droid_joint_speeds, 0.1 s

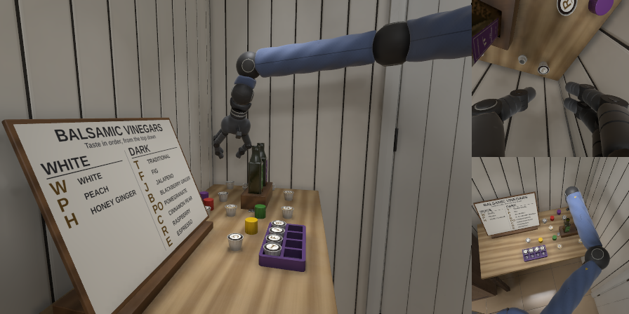R joints 97 27 -102 64 -68 -19 73, 1115 -297 998, 49 -22 -85, 58 80 13, 49, tips 0 -37 177, 15 35 179, -15 35 178. Torso joints 695. Base. Camera 336 425 1145, 71 -69 -15, -70 -72 0

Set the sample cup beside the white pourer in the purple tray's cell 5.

[-0.22, -0.04, -0.04, -0.38, 0.31, 0.04, -0.32, 0.67, 0.000, 0.000, 0.000, 0.000, 0.000, 0.000, 0.000, 0.000, 0.000, 0.001, 0.000, 0.000, 0.00]
